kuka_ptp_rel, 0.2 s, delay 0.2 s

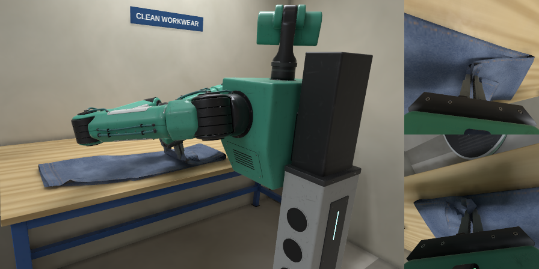R joints 94 -7 -101 92 91 -98 97, 455 114 853, 9 -34 -94, 0 94 -34, 6. L joints 76 39 -79 100 -86 80 57, 576 115 852, -9 -34 -94, 0 -94 34, 8. Torso joints 543. Base. Camera -524 703 1248, 79 -56 -25, -57 -82 5

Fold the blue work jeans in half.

R: PTP_REL {A1 -0.46, A2 0.05, A3 0.02, A4 -0.04, A5 -0.46, A6 0.67, A7 0.03}
R: GRIP(6.5)
L: PTP_REL {A1 0.10, A2 0.01, A3 -0.43, A4 -0.01, A5 -0.72, A6 0.24, A7 0.56}
L: GRIP(4.3)
